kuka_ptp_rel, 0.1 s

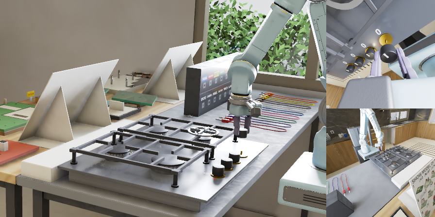R joints -44 15 -22 139 2 32 33, 347 126 131, 0 -1 -100, -48 -88 1, 32. Torso joints 517. Base. Camera -160 1706 585, 43 -87 -23, -89 -45 5

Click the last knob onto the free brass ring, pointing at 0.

PTP_REL {A1 0.03, A2 0.22, A3 0.17, A4 0.16, A5 0.35, A6 -0.43, A7 0.02}
GRIP(0.0)
